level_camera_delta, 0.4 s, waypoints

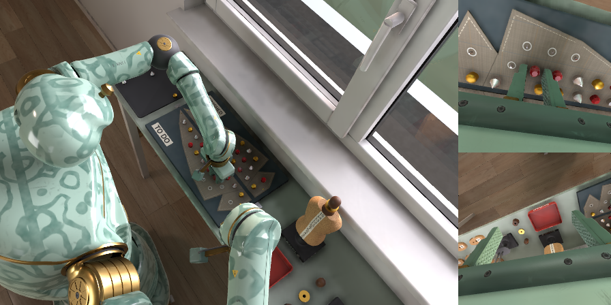R 74 753 168, 0 100 0, -44 0 90, 110. L 33 1030 499, 0 100 1, -59 -1 81, 24. Base. Camera 1847, 6 87 49, 100 -7 0

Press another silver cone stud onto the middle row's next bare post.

R500500500 L495481507500500500500 B500500500
